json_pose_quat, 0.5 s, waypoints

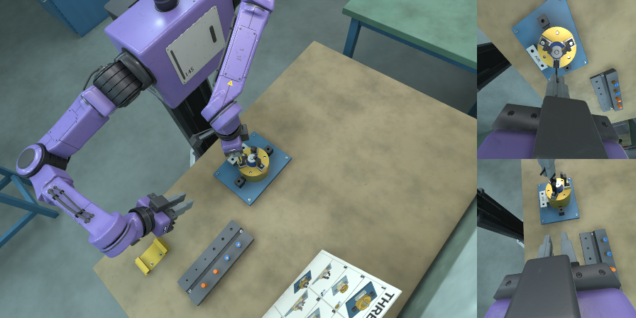R 383 -354 192, 0 71 -71, 100 0 0, 20. L 387 -150 173, 0 0 -100, 77 -64 0, 3. Base. Camera 715 -342 898, -38 22 -90, 74 66 -15
{"right": {"position": [0.383, -0.354, 0.192], "rotation": [0.270, -0.652, -0.653, -0.273], "gripper": 0.020}, "left": {"position": [0.387, -0.150, 0.173], "rotation": [0.001, -0.906, -0.422, -0.001], "gripper": 0.003}, "base": [0.000, 0.000, 0.000]}

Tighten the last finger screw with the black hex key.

{"right": {"position": [0.384, -0.354, 0.192], "rotation": [0.268, -0.654, -0.654, -0.270]}, "left": {"position": [0.387, -0.150, 0.172], "rotation": [0.001, -0.985, 0.175, 0.000], "gripper": 0.000}}
